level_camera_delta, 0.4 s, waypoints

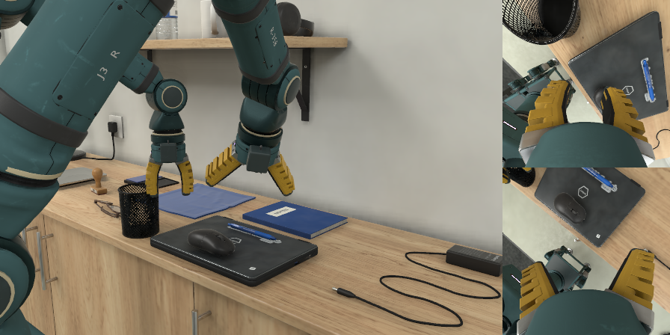R -6 221 811, -17 91 37, 98 15 8, 87. L -172 282 1014, 0 100 0, 99 0 17, 46. Camera 410, 0 23 97, 100 0 0

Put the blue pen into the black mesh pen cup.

R511509509518471502500 L563525515500466500492
